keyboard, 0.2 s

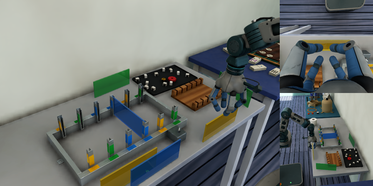R 345 572 802, 0 100 0, -100 0 10, 32, tips 0 -25 158, 25 0 157, 0 25 157, -25 0 158. Base. Camera 692, 1 54 84, 100 -2 0

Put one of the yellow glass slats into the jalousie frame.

> f3
